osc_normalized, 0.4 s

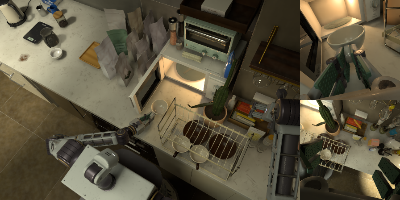R 509 -434 611, 34 9 -94, 7 -100 -7, 112. L 487 133 75, 92 -25 -30, -26 -97 0, 13. Camera 28 -330 1460, 35 33 -87, 51 -85 -12

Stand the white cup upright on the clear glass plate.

[0.003, -0.004, -0.002, 0.000, 0.000, 0.000, -1.00, 0.512, -0.128, 0.047, -0.007, 0.008, 0.175, 0.98]
